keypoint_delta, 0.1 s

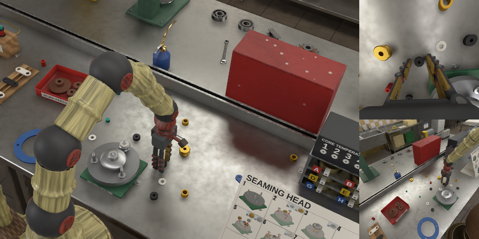R 15 1443 1122, 0 100 0, -55 0 -84, 46. Base. Camera 1467, 4 73 68, 100 -5 0

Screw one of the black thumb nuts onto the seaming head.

R500500500486500479514500522 B500500500
